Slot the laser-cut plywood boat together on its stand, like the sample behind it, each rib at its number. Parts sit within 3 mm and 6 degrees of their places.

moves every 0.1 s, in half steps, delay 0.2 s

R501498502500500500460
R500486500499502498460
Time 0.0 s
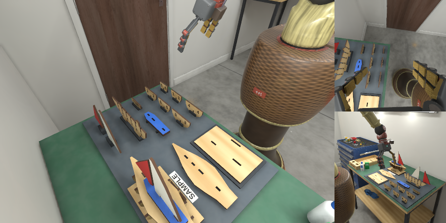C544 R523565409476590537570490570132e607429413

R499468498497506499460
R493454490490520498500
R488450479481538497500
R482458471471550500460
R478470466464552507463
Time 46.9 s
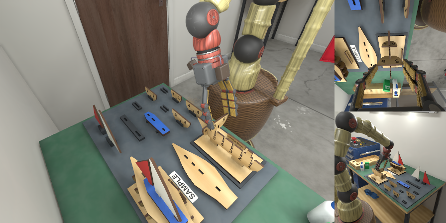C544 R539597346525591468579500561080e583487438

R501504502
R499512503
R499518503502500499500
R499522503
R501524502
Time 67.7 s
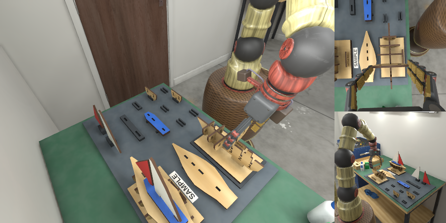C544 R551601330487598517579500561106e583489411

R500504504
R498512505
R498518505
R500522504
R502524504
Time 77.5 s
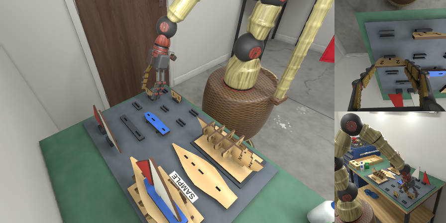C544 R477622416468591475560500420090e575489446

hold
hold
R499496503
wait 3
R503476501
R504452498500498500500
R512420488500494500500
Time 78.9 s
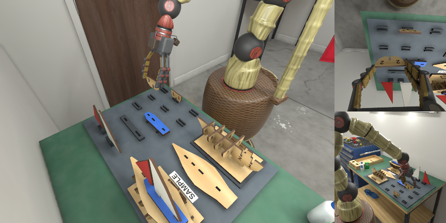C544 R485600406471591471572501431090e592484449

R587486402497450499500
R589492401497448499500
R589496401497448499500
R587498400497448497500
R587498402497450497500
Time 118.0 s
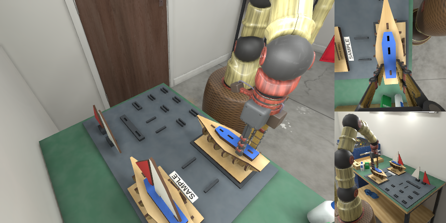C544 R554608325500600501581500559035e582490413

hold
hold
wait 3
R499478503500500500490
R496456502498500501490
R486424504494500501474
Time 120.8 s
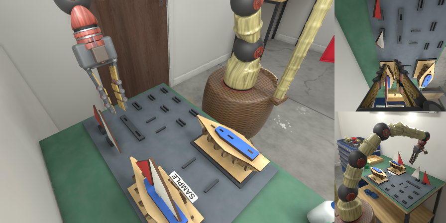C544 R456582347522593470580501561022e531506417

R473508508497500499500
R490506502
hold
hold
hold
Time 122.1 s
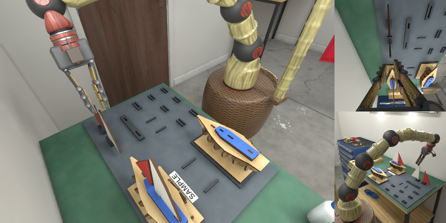C544 R446584349525591467579500561022e523511416

R504522505
R504542505
R503554503
R501566502
R501566502
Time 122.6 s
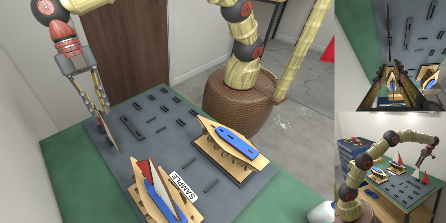C544 R446592349525591467579500561022e523512416

R501556502
R503546503
R502530504
R502520504
R501508502
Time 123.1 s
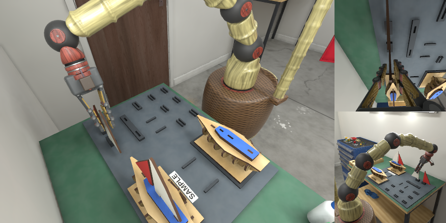C544 R446606349525591467579500561022e521516415

hold
hold
R503496503500500500478
hold
hold
R501496502
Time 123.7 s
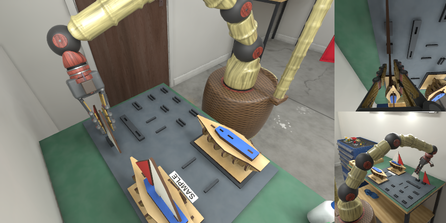C544 R446608349525591467580500561022e521516415

hold
hold
hold
hold
hold
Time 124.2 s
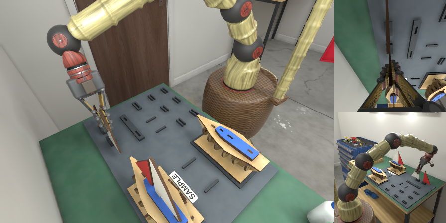C544 R446608349525591467580500561006e521516415

hold
hold
hold
R501476502
R503450501
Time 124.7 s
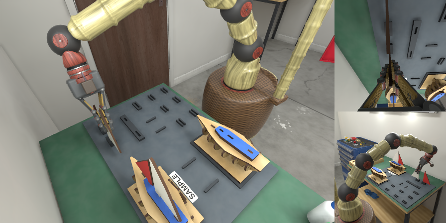C544 R446608349525591467580500561005e521516415

R511414500
R525396497
R552392494
R581408490
R607432485499500498500
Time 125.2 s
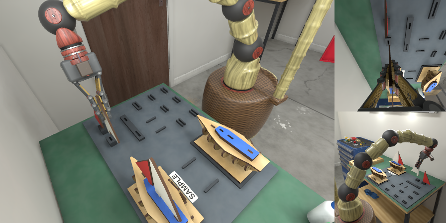C544 R451588349525591467580500561005e528508417

R619454482
R625476481498498496500
R628486482
R628494482
R628496482499500498500
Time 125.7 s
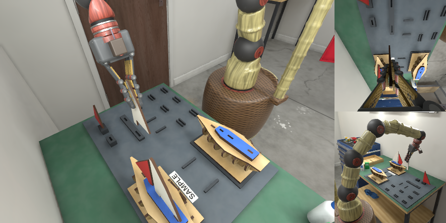C544 R482578344526591466579500561005e551494422

R629498484498500496500
R629496484
R627496485
R628496482
R628498482497500497500
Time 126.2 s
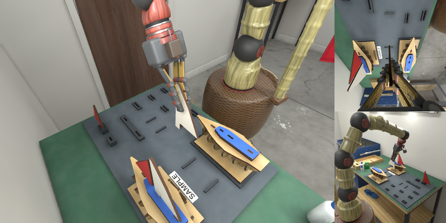C544 R515578338526590466580500561005e571487430

R624496484
R610498486
R591500488498498496500
R558510493
R530516498
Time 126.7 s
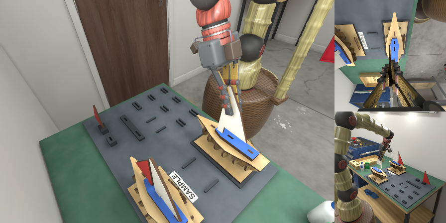C544 R545578334527590465579500561005e585484438

R509512500
hold
hold
hold
hold
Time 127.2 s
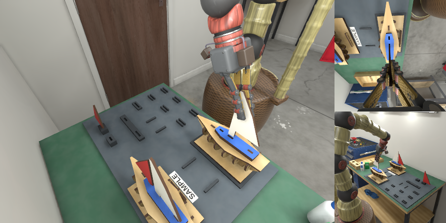C544 R548581333528589464579499561005e585484438

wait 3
R500502504
R500508504502500499500
R500512504
R501510502
R501506502
R503502501
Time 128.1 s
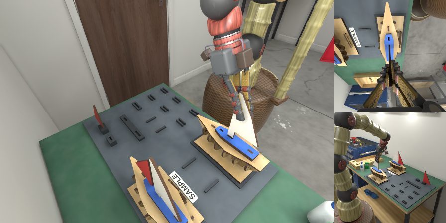C544 R548583333529589465579498561005e585485437

R502500504
hold
hold
R502506504
R502514504
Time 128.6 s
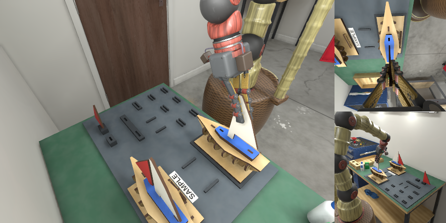C544 R548584333529589465579499561005e584485437

R502518504
R502518504
R502514504
R502510504
R502502504
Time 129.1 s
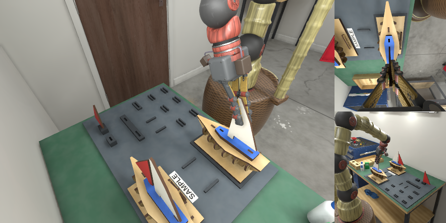C544 R548588333529589465579499561005e584485436

R502498504
R501496502
hold
R502496504498500501500
hold
hold
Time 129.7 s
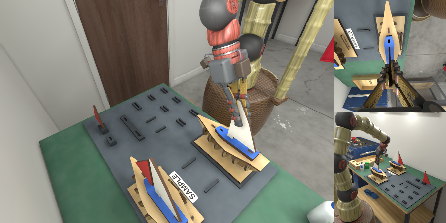C544 R548588333529589465579498561005e584485436

R501496502500500500512
hold
hold
hold
hold
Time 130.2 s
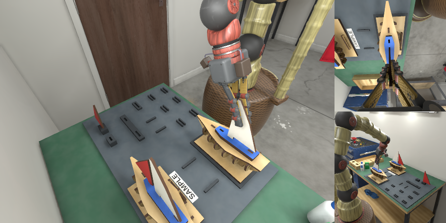C544 R548588333528589465579499561008e584485436

hold
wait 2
R488490518
R474480536500500500504
R457462555
R441452564
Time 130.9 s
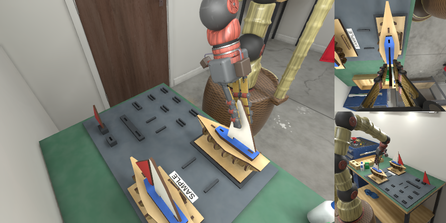C544 R547587335528589465579499561018e585485438

R415464556
R393484539
R377496529
R373498529500500500500
R373498531
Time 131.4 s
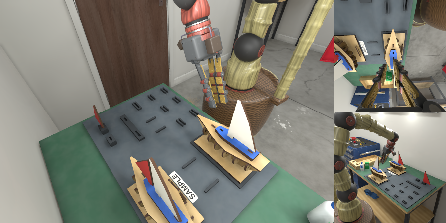C544 R523580348529589464579499561022e579485437

R376498532498502501500
R378498531
R378498531
R375500530
R375500530498500501500
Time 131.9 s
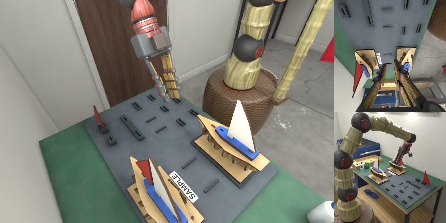C544 R491579356529588463579499561022e559490430

R375500530
R375498530
R376498532
R377500529498502501500
R379508528
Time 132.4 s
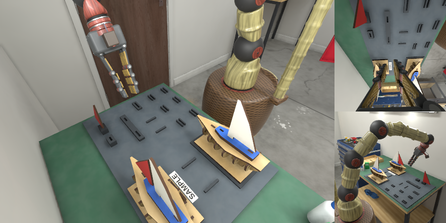C544 R462579363530588463579499561022e535501427

R385518527498500501500
R409536521498500501500
R439548514
R470546507
R490534502
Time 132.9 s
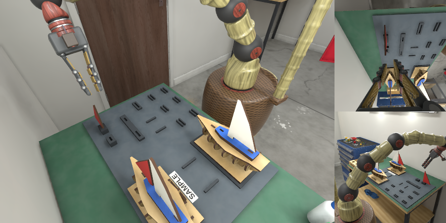C544 R432586370530587462579499561022e512519426

R500518500
hold
hold
hold
hold
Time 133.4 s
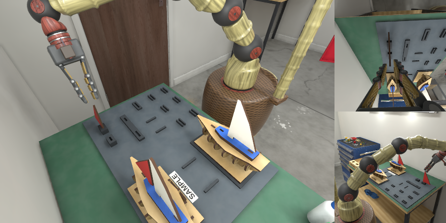C544 R430591370529587462579500561022e511521426

hold
R505496498
hold
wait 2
R503514501
R504534500
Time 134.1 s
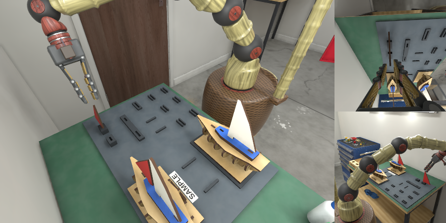C544 R431591370529588462579500561022e511521426

R504562500
R502576499
R503578501
R503564501
R505546502
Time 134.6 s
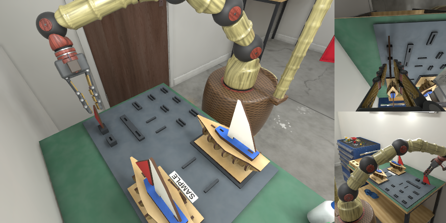C544 R430607370530587462579500561022e509524425

R503528501
R503512501
hold
hold
R502496499500500500478
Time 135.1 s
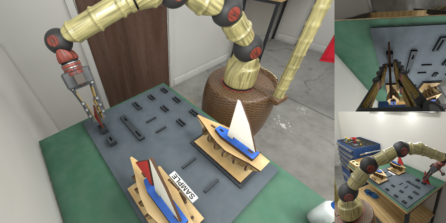C544 R431615370529587461580500561022e508526425

hold
hold
hold
hold
hold
hold
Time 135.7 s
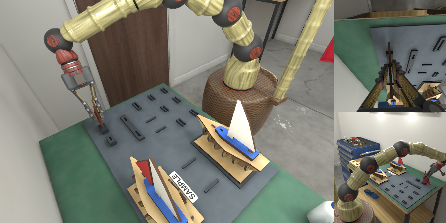C544 R431615370530587462580500561006e508527425

hold
hold
hold
hold
hold
